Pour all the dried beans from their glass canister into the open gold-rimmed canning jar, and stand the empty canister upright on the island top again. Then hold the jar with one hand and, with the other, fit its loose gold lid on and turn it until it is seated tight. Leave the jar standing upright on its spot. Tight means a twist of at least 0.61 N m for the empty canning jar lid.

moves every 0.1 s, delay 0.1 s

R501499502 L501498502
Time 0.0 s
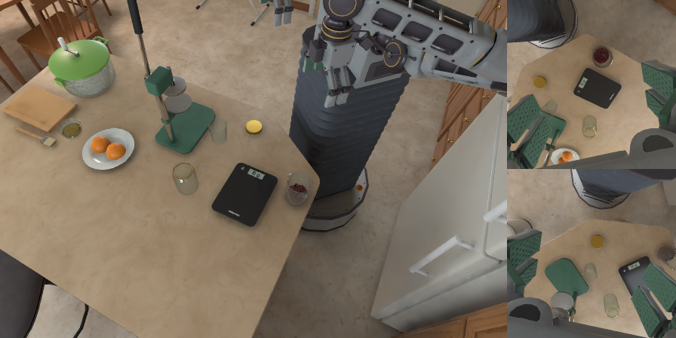C558 R516650490500600500532500405112e495611587 L544643404500600499533499406112e638612382

L501501500501499500500
L502505498502498499500
L503512494504495498500
L504520489506492497500
L504527485508489496500
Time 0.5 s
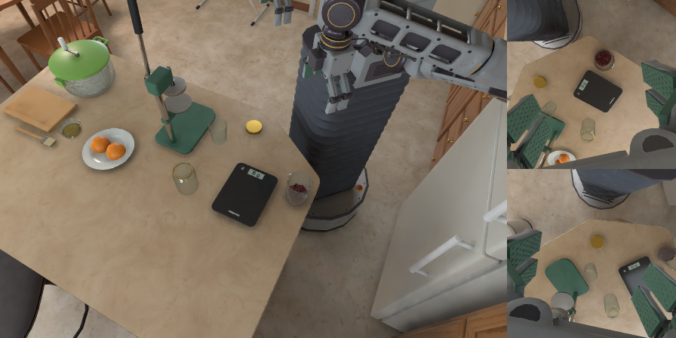C558 R516650490500600500533500405112e495611587 L544647401502600504539503408112e639614380

L505532482509487496500
L505533482510487495500e503523491
L505533483511487495500e505512497
L505532485510487495500e504513497
L505532485510486495500e503516496
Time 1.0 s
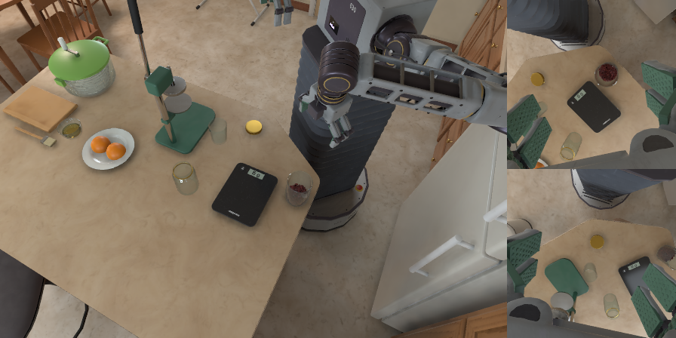C558 R516650490500600500533500405112e495611587 L546665391507597525560516421112e641628375

L504532485510486495500e504511498
L505531485510487495500
L505530486510487495500
L504530487510486495500
L503529488510487495500
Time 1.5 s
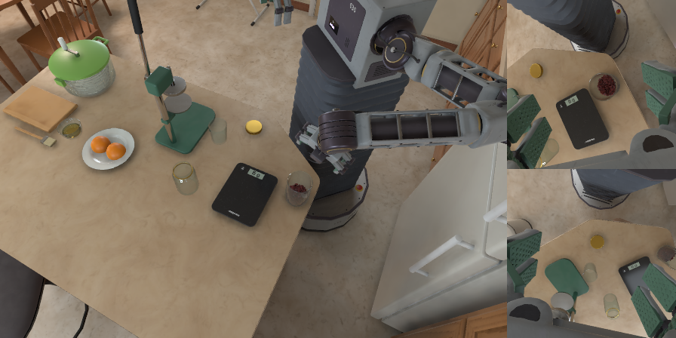C558 R516650490500600500533500405112e495611588 L548683383506589546579523444112e644633374

L503529489510487495500
L503529490510487495500
L503528490510486495500
L502527490510486495500
L502527491510487495500
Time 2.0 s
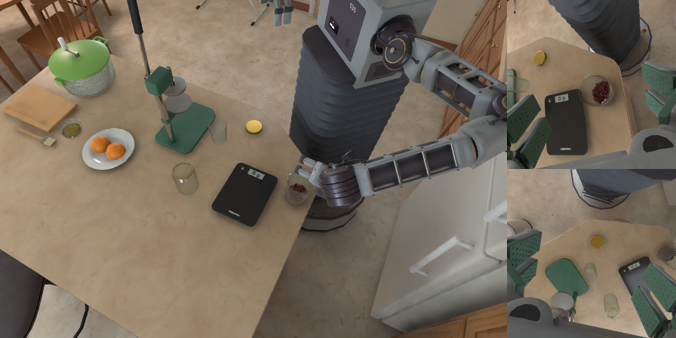C558 R516650490500600500533500405112e495611588 L549699376500577564593524471112e643636373

L502526492510487496500
L502525493510486496500
L502525494510486495500
L501525495510487495500
L501524495510487495500
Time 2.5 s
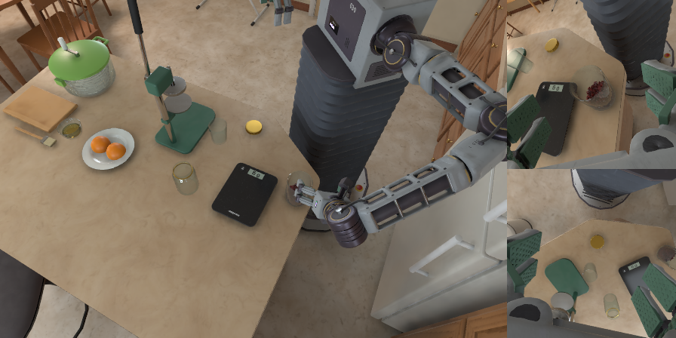C558 R516650490500600500532500405112e495611588 L549714371489563577598518500112e640642371

L501524495510486495500
L500523496510486496500
L500523497510486496500
L501520498510488496500
L501517498509489496500
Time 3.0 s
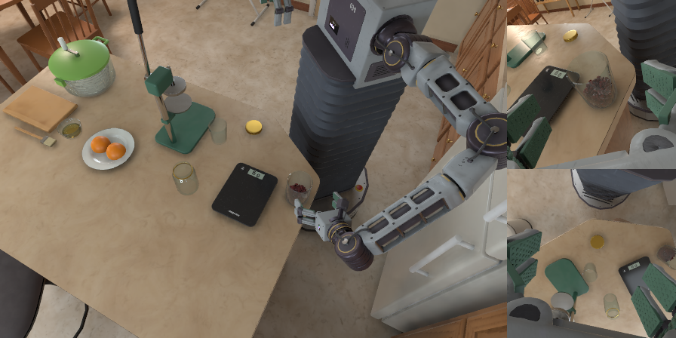C558 R516650490500600500532500405112e495611588 L549729368472547584595505529112e638651369

L500513499506492497500
L500508500503495498500
L500503502501497499500
hold
L501498501500500500500
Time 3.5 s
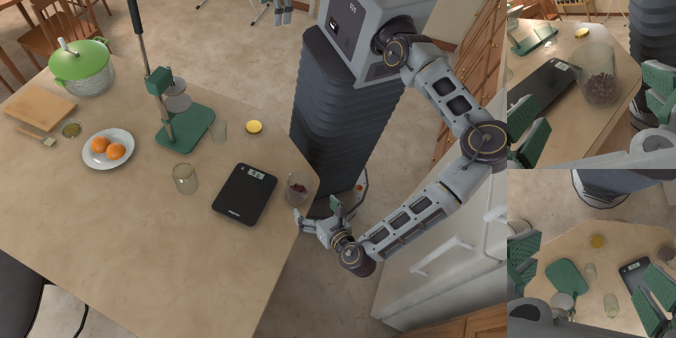C558 R516650490500600500533500405112e495611588 L549734367466543584592500538112e637654369

hold
hold
L501500504
L500504509
L498511516
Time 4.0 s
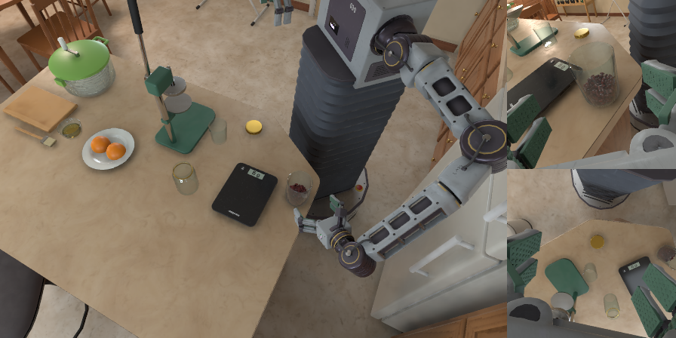C558 R516650490500600500532500405112e495611588 L549734368466542584593500538112e637654369

L496518524
L494523530500500501500
L492524534
L491521534
L490516531
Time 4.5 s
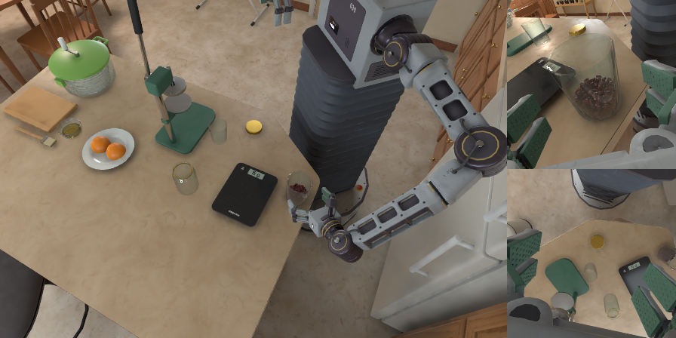C558 R516650490500600500532500405112e495611588 L545746382466542584593500538112e637658368

L491512527
L492508522
L495504515
L498501509
L499499504
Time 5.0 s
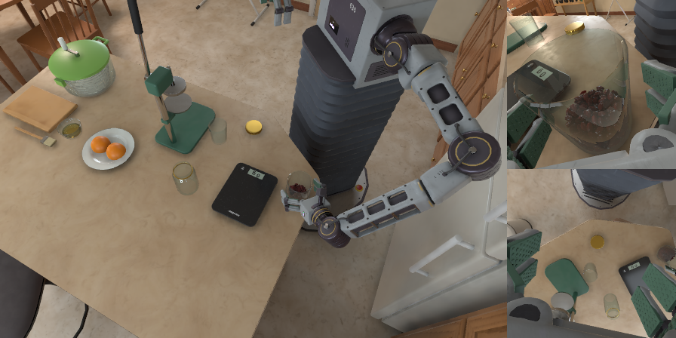C558 R516650490500600500533500405112e495611588 L541751393466542584593500538112e635663368

hold
hold
L501498502
hold
L501499501500500500460
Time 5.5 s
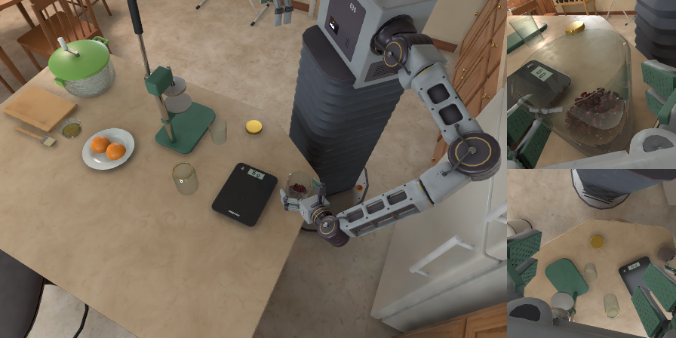C558 R516650490500600500533500405112e495611588 L540751394465542584593501538112e635663368

L501498501500500500460
L501498501500500500460
L501498501500500500463
hold
hold
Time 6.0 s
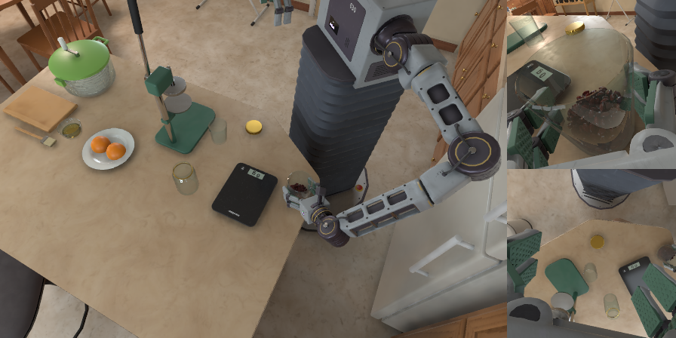C558 R516650490500600500532500405112e495611588 L540751393465542584593500538084e635663368

hold
hold
hold
L501495502
L500490502499499499500
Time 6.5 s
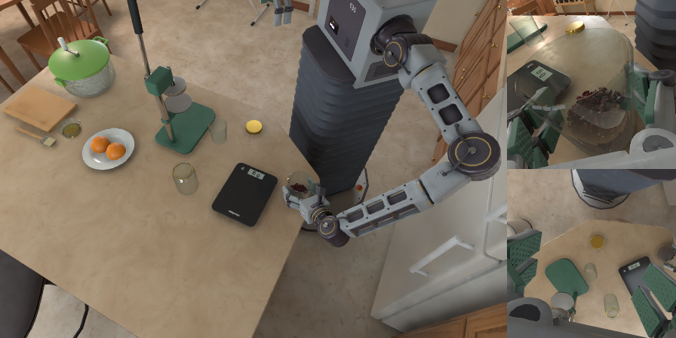C558 R516650490500600500532500405112e495611588 L541751393466542584593500538084e635663368

L498481503500499499500
L495474504501499499500
L486471507503497497500
L475472511504495495500
L464477516507493493500
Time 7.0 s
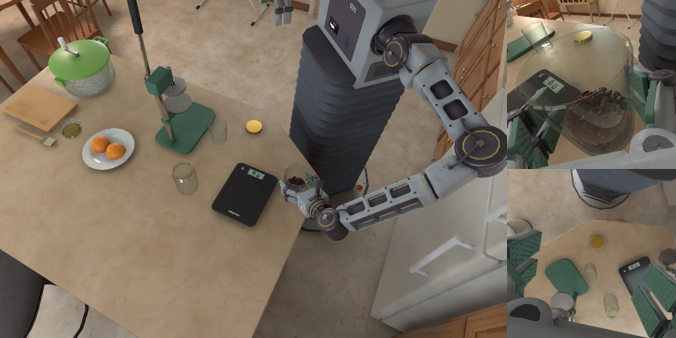C558 R516650490500600500532500405112e495611588 L536741395464542583591495542084e636658368

L455482519508491492500
L451485520509489491500
L450485521509489490500
L450486521509489490500
L450488522509489490500
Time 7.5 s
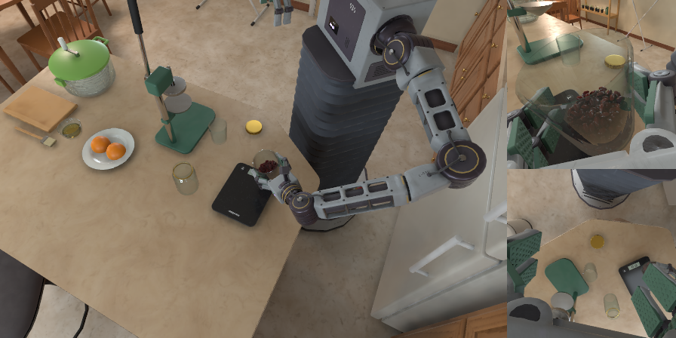C558 R516650490500600500533500405112e495611588 L511733405457535583580473553084e630672368

L450489522509489489500
L450490522508489489500
L450491522508489490500
L449493522509488490500
L449494522509488489500
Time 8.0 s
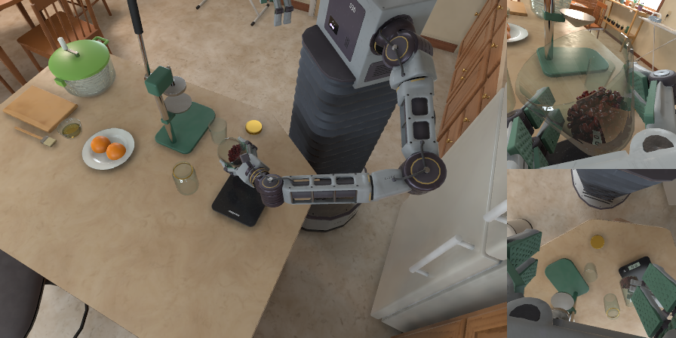C558 R516650490500600500533500405112e495611588 L483728416448531579561449561084e614688371

L450494521509489489500
L456495519507490491500
L463497517506491492500
L474498512504493495500
L485497507503496497500
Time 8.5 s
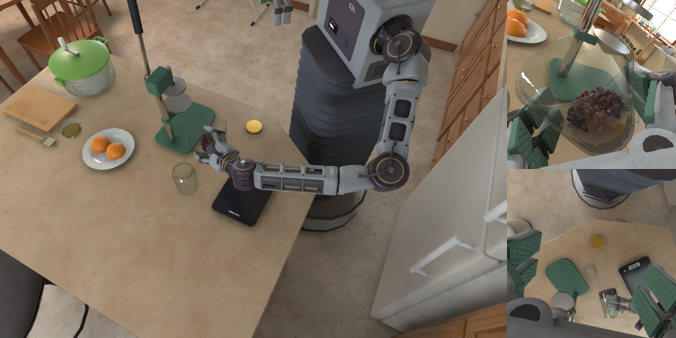C558 R515650490500600500532500405112e495610587 L459727426440530574540431561084e595695376

L495498503
hold
hold
hold
hold
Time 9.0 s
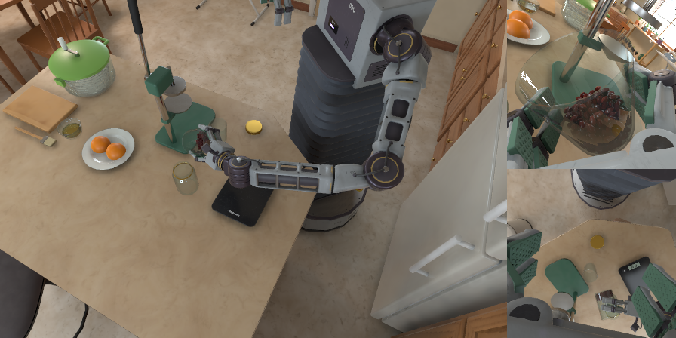C558 R516650490500600500533500405112e495610587 L456727426438530573537429560084e592695377

L500498502
hold
hold
hold
hold
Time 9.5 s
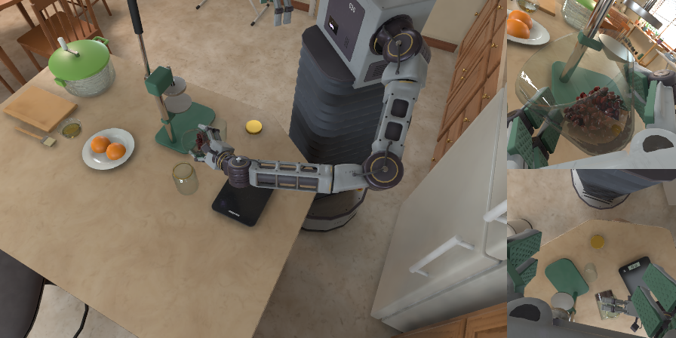C558 R516650490500600500532500405112e495610587 L456727427439530573537429560084e591695377

hold
hold
hold
hold
L500496500502500499500
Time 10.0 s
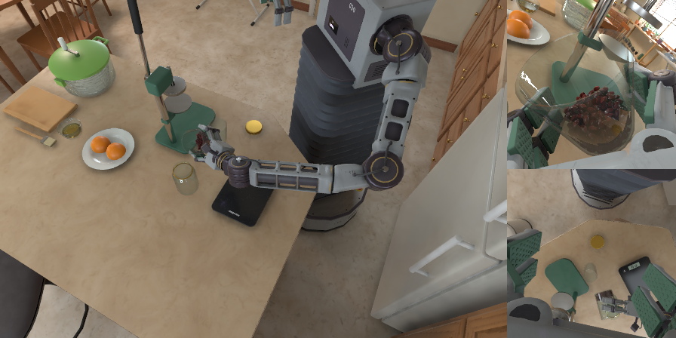C558 R516650490500600500533500405112e495610587 L456727426439530573537429560084e592695377

L499495499504500497500
L498492498508500495500
L497491497511500493500
L496491496513499492500
L495492496515499491500
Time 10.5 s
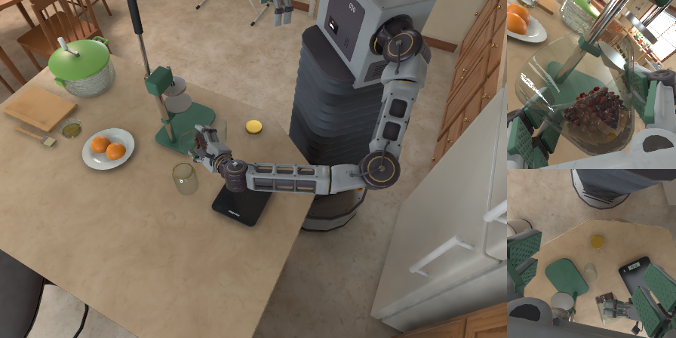C558 R516650490500600500533500405112e495610587 L455724425441525577530419550084e589696378

L496495496516500491500
L497497496516500491500
L498498496515500491500
L498497497514500491500
L498497497513500492500
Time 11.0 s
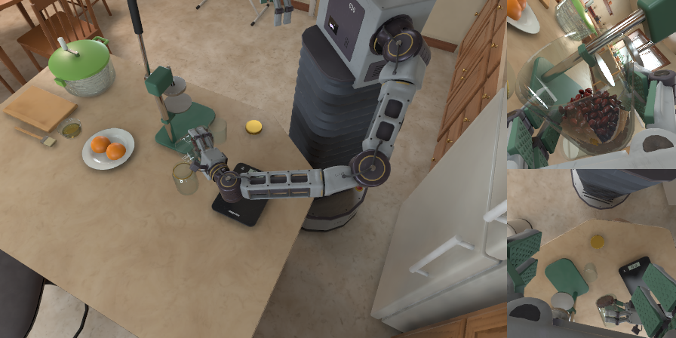C558 R516650490500600500532500405112e495610587 L452723422444512582515404524084e585699381

L498496497512500493500
L499495498511500493500
L499494498510500493500
L499494498509500494500
L499495498508500495500
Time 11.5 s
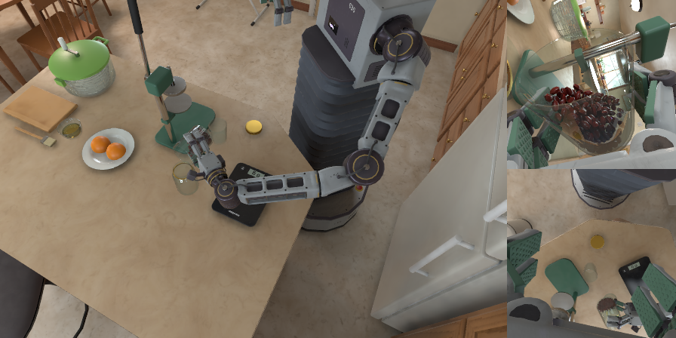C558 R516650490500600500533500405112e495610587 L451722419445502584501400503084e581701383

L499495499508499496500
L499495499506499497500
L500495500505500497500
L500495500505500497500
L500496500504500498500
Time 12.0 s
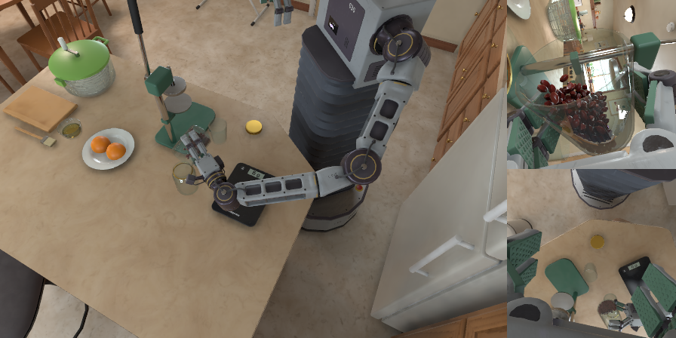C558 R516650490500600500532500405112e495610587 L450720418445496583494401491084e580702385

L500496500504500498500
L500495500504500498500
L500496501503500498500
L501497501502500498500
L501497501502500499500
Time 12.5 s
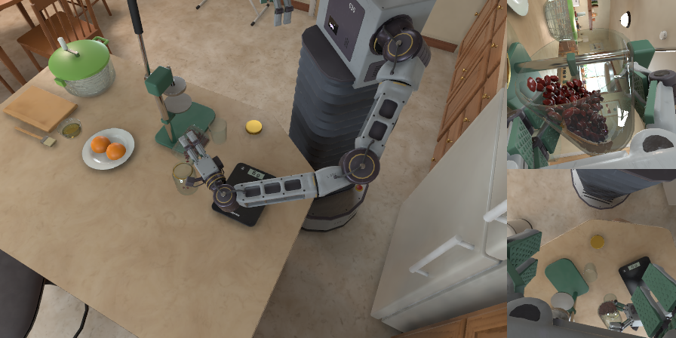C558 R516650490500600500532500405112e495610587 L449720417445492583490402484084e579702385

L501496501503500499500
L501496501503500498500
L501497501502500498500
L501497501502500499500
L500497501502500499500
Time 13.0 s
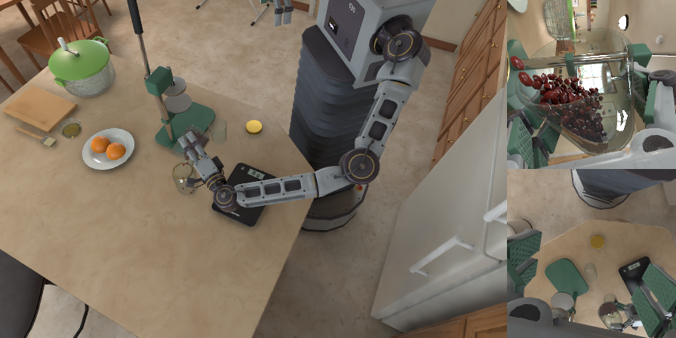C558 R516650490500600500533500405112e495610587 L449719417444490582487403480084e579702386

L500497501502500499500
L501496501502500499500
L501496501502500499500
L501496501502500499500
L501496501502500499500
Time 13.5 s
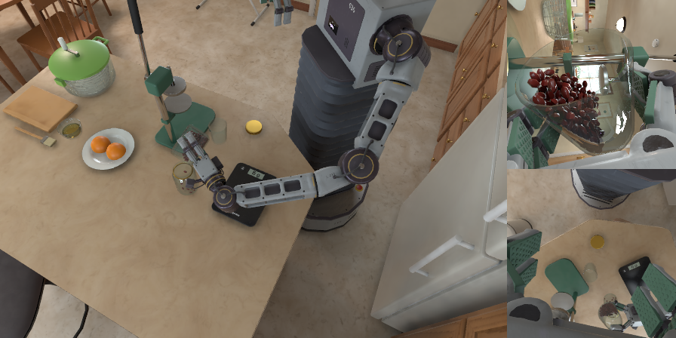C558 R516650490500600500533500405112e495610587 L449719416444488582485404476084e579703386

L500497501502500499500
L500497501502500499500
L501496501502500499500
L501496501502500499500
L501497501502500498500e495497501
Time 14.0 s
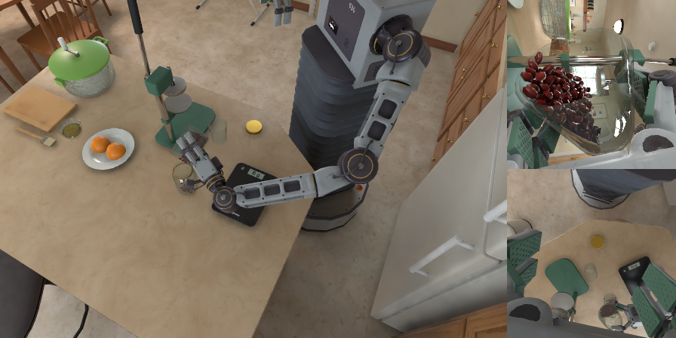C558 R516650490500600500533500405112e495610587 L449718416444486582483405472084e579703386

L500497501502500498500e495497501
L500496500502500499500
L500497501502500499500
L500496501502500499500
L501497501502500499500
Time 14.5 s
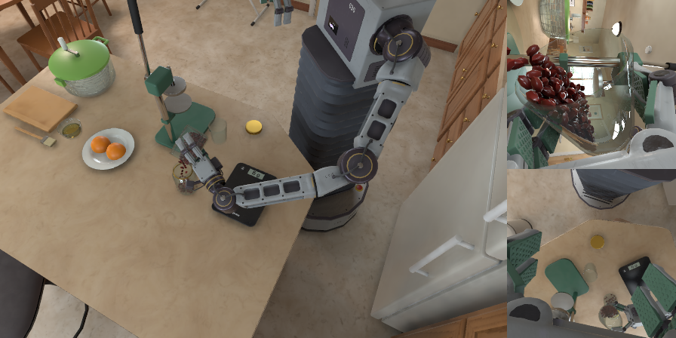C558 R516650490500600500532500405112e495610587 L448718416444485581480407469084e578702386

L501497500502500499500
L501497500502500499500
L500496501502500499500
L500497501502500499500
L500497501502500499500
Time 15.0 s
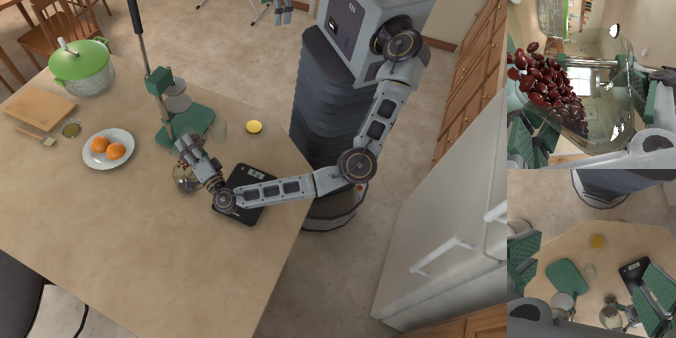C558 R516650490500600500532500405112e495610587 L448717415443483581478409465084e578703387

L500497500502500499500
L500497500502500499500
L501496500503499498500
L501496500503499498500
L500497500503500498500
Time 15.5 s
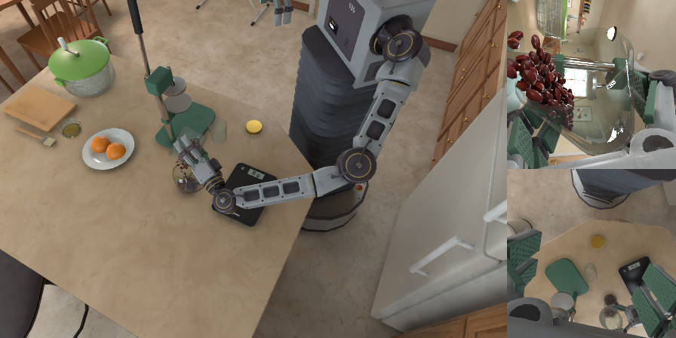C558 R516650490500600500533500405112e495610587 L448717414442481579476411461084e578703387

L500497500503500498500
L500497500503500498500
L500497499504500498500
L499497499505500498500
L499497499505500497500
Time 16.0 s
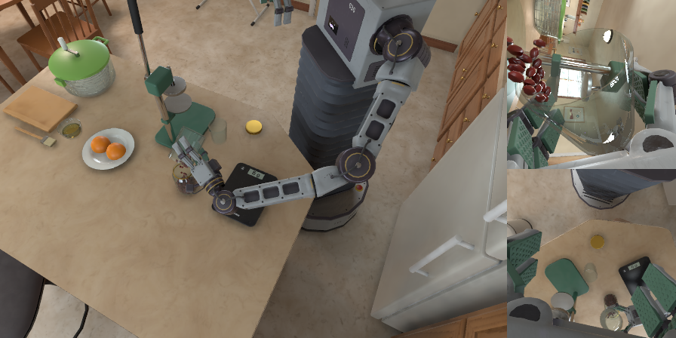C558 R516650490500600500533500405112e495610587 L447716413442478578472415455084e577704387

L500497499504500497500
L500497500503500498500
hold
hold
hold
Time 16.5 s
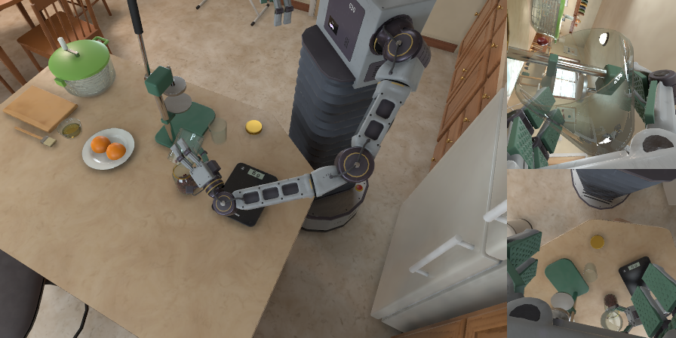C558 R516650490500600500532500405112e495610587 L446716412441475577469419450084e577704388

hold
hold
L502496502
L502495503
hold
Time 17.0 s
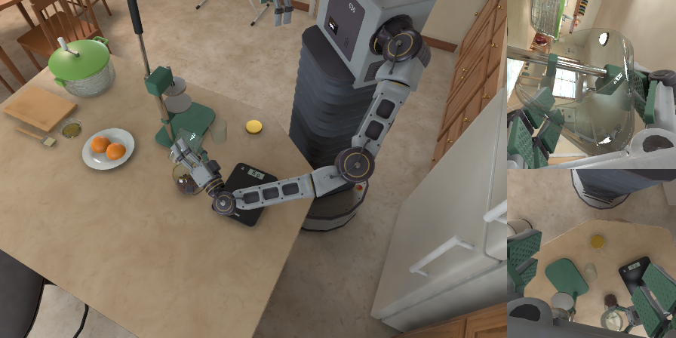C558 R516650490500600500533500405112e495610587 L446716412441475577469419450084e577704388

hold
hold
hold
hold
hold
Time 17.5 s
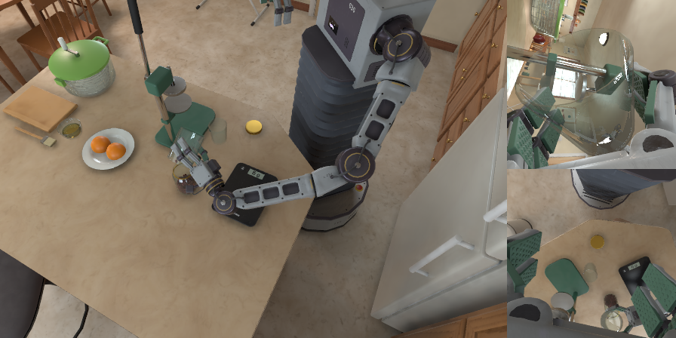C558 R516650490500600500533500405112e495610587 L447715412441475577469419450084e577704388

hold
L501498501
L501498500
L502498498
L502497498
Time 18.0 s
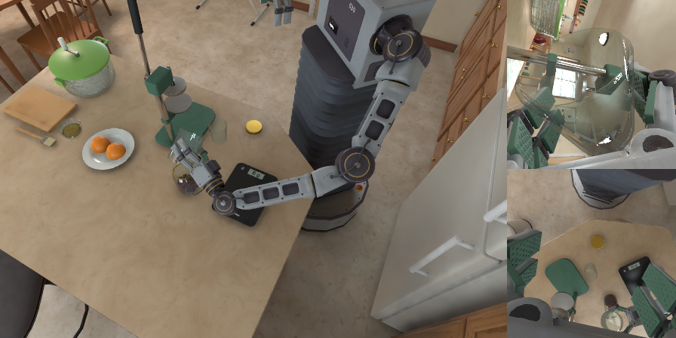C558 R516650490500600500533500405112e495610587 L447716412441475577469419450084e577704388

L501497498
L501497499
hold
hold
hold
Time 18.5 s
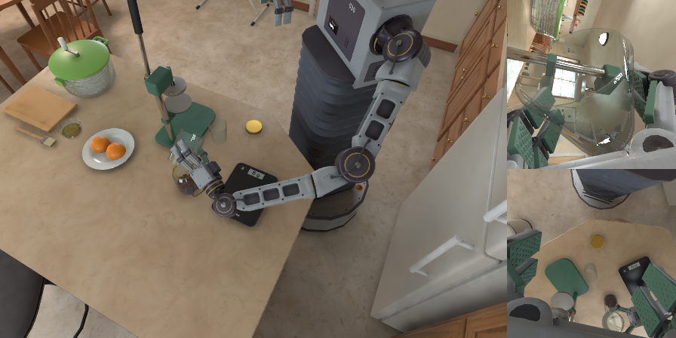C558 R516650490500600500533500405112e495610587 L447715411441475577469419450084e577704388

hold
hold
hold
L501497501498500501500
L501495500496500502500
